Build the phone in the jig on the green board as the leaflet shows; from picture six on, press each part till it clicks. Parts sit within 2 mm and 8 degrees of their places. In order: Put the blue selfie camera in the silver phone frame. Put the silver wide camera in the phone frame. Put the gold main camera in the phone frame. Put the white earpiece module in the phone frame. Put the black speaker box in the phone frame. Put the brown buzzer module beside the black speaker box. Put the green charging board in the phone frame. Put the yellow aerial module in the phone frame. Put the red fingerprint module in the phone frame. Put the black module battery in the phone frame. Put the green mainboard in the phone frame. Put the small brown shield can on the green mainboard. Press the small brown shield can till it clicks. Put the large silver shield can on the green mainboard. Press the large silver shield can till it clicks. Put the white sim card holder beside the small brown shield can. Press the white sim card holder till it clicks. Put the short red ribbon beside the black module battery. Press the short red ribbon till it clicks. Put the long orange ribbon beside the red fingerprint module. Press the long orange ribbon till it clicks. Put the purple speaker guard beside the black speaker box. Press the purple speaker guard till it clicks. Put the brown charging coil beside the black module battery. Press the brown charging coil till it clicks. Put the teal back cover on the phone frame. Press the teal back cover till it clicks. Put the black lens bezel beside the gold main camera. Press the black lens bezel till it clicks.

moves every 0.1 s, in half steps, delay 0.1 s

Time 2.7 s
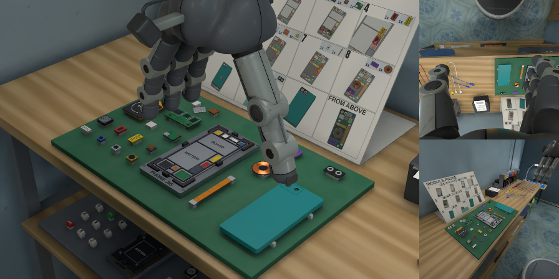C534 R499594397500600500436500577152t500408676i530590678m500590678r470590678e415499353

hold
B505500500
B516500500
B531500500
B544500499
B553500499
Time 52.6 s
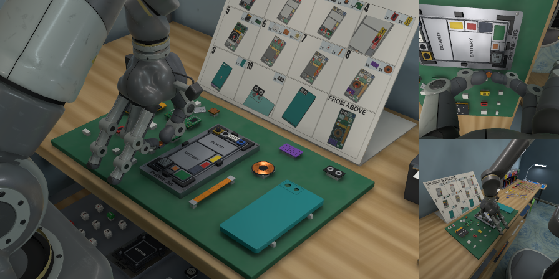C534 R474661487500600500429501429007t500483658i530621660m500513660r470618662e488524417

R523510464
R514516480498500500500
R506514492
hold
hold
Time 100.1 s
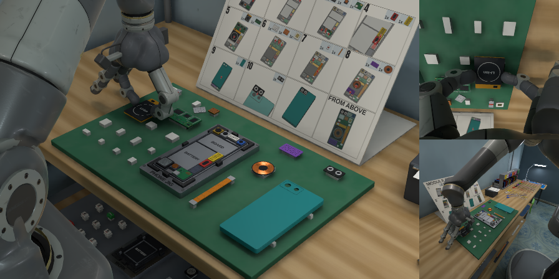C534 R463668530500600500430500572045t500464659i530622660m500532660r470624657e471542449

Rt500501500i500497502m500497499r500495505
Ri500497502r500495504
Ri500498502r500494505
Ri500494504
Rr500496503
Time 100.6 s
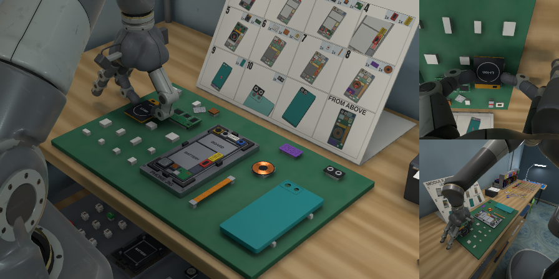C534 R463668530500600500430500572045t500463659i530618662m500531659r470618663e471542449

Rt500502499i500496503r500499500
Ri500497502
Rr500498501
R500490500r500497502
R502480496
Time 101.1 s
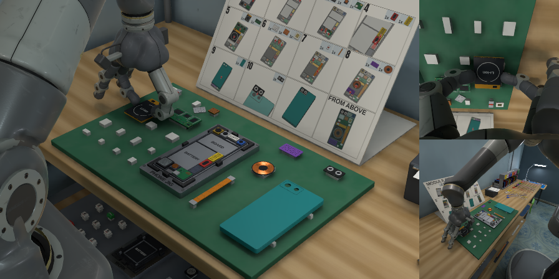C534 R463668530500600500430500572045t500463659i530611667m500531660r470614665e471542449

R510472484
R518470468
R529478450
R537488433
R545496423
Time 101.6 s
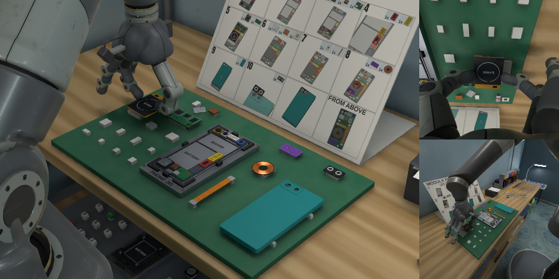C534 R468661522500600500430500572045t500463659i530610668m500531660r470611667e474533440

R547498415
R547498415
R545498417498498500500
R539500425
R535502435
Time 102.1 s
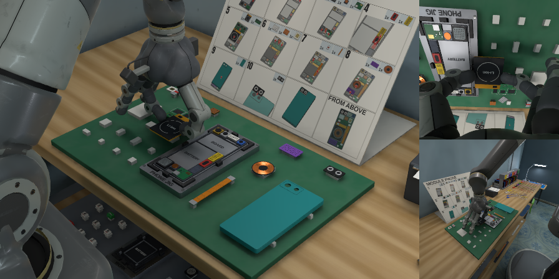C534 R480661501500600500430500571045t500463659i530610668m500531660r470611667e478525428

R529504448
R523506460
R514512476
R506514490
R500510498
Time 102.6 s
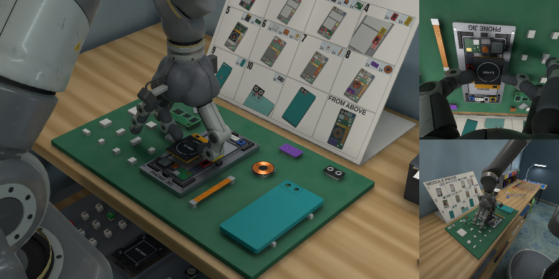C534 R487662488500600500430500571045t500463659i530610668m500531660r470611667e480521421

hold
hold
hold
R500502500
hold
R500504500
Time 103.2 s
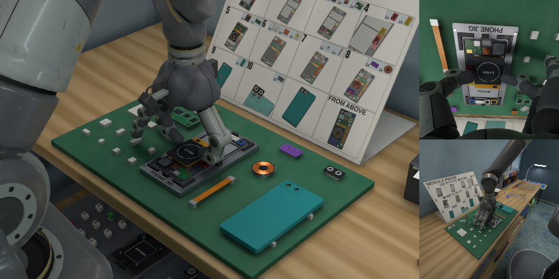C534 R487664488500600500430500571045t500463659i530610668m500531660r470611667e481522422

R500506500
R500506498
R500504498
hold
R500502500
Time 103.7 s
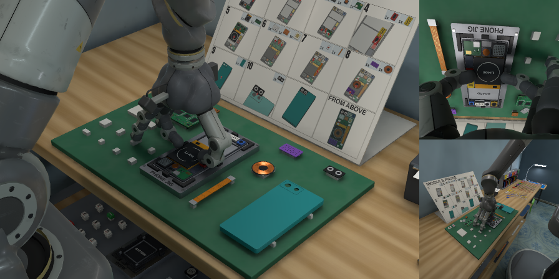C534 R487665488500600500430500571045t500463659i530610668m500531660r470611667e481523422

hold
hold
Rt500501500m500498500
Rm500499500
R500498500t500499501m500501500
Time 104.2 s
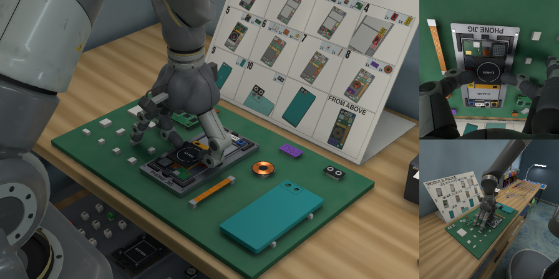C534 R487665488500600499430500571045t500463658i530610668m500532660r470611667e481523422

R500488502t500499502m500502500
R500478508t500501500i500514489m500499500r500513490
R498476528t500502499i500510493m500496499r500509493
R497482552t500503498i500511491m500497500r500511491
R493492574t500511499m500495500
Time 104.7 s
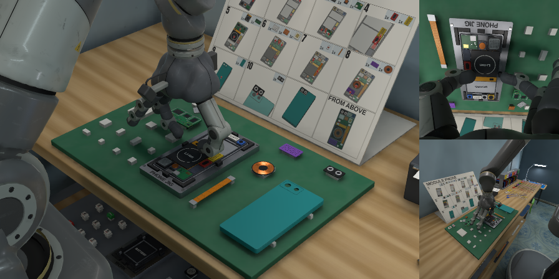C534 R486661492500600500430500571043t500464659i530621660m500530660r470620661e480522422

R493498586m500496500
R493500588t500506499m500495500
R493500584t500503499m500495500
R493502574t500502500
R495504560t500502500m500497500
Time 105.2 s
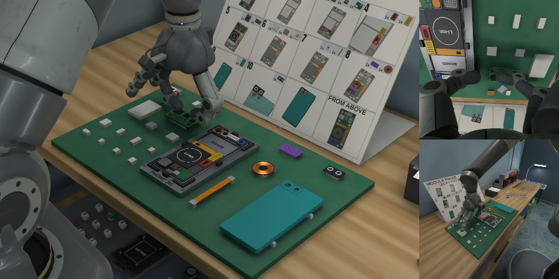C534 R485661515500600499430500571027t500473658i530624657m500524660r470624657e480532435

R497508542t500503500
R498512526t500500499i500499501m500498499r500499501
R500508512t500501499i500496504m500497499r500495504
Ri500500501m500499500r500500501
Rt500501500i500496503m500498500r500497503
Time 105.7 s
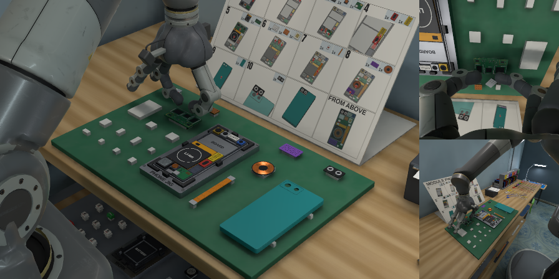C534 R484663523500600499430500571022t500475657i530623659m500520659r470622659e479539442

Rt500501501i500502498m500501501r500503498
R500502500i500503497
R498512500i500503497m500502501
R498522500t500501500i500505496
R500522502
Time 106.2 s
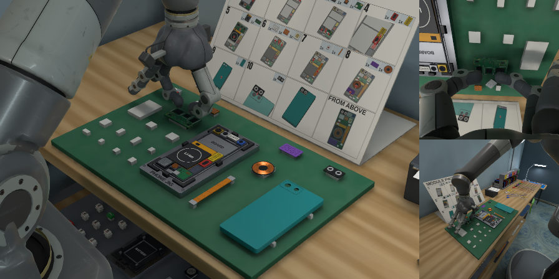C534 R484664523500600500430500571022t500476658i530619662m500521660r470625657e480539442

R502516500502502500500i500505496
R500510500i500504496
R500506498i500502498
hold
hold
Rt500505500m500495500
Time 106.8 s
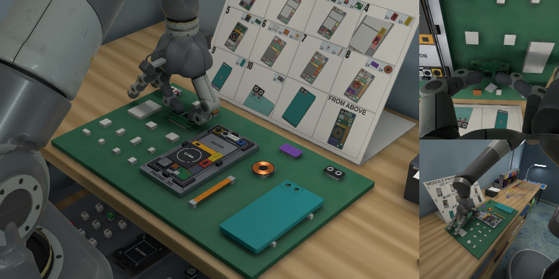C534 R484668524500600501430500572021t500476658i530625657m500521660r470625657e480541443

hold
Rm500495500
Rt500499500m500499500
Rt500500499i500496503m500497498r500497502
Ri500493506r500495504
Rt500502499i500493506m500497499r500495504
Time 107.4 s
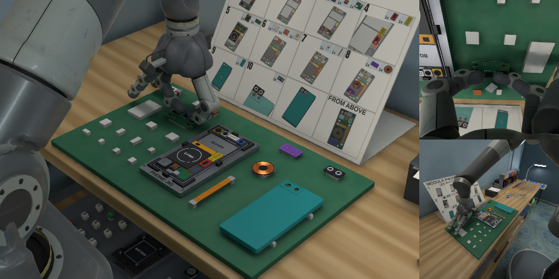C534 R484668523500600501430500572017t500478658i530624658m500518660r470624658e480541443

R500502500i500493505r500492506
Ri500494504
Ri500495503r500494505
hold
R500500500
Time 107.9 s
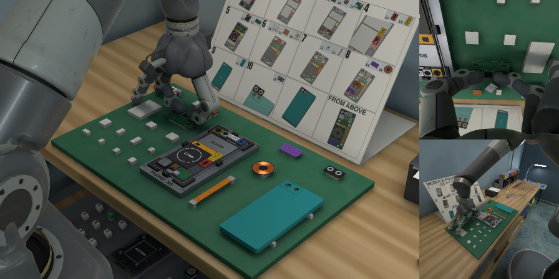C534 R484668524500600500430500572017t500478658i530613666m500518660r470614665e480541443

R500490498r500499500
R504478494r500501499
R512470480i500501500r500501499
R523470462
R537478443i500501499r500501499
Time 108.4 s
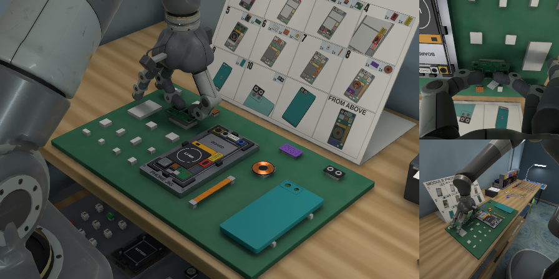C534 R485664521500600500430500572017t500478658i530613666m500518660r470613666e480538440

R545490429t500501500i500501499
R545498427
R543502431
R537504443
R527506456
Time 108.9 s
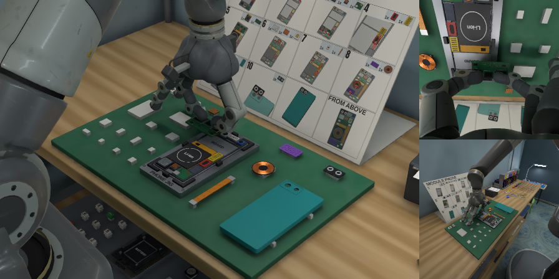C534 R496661504500600501430499571016t500478658i530614665m500518660r470614665e485529428

R516512474
R508516488
R504512496
hold
hold
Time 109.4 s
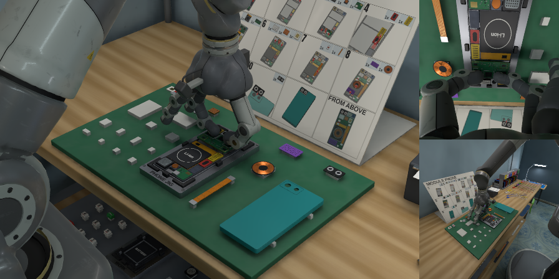C534 R501664497500600500430499572016t500478658i530614665m500518660r470614665e487528425

hold
R500500500500498498500
R500502500
R498506500
R500508500
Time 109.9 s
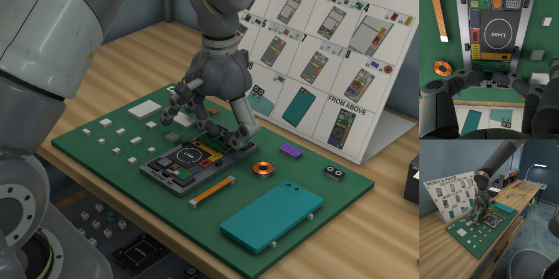C534 R500664497501600500430500571016t500478658i530614665m500518660r470614665e486528425

R500506500
R500504500
hold
hold
Rm500499499r500501500
Rt500501500m500499500
